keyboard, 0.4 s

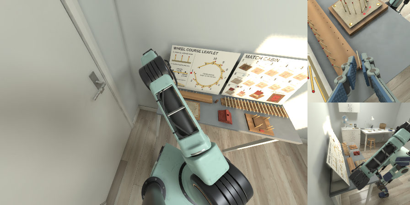R 119 598 488, 51 78 -35, -60 3 -80, 14. Camera 649, 0 84 54, 100 0 0

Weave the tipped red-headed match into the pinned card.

> d3 r10 s5 i18 e22 j1 z40
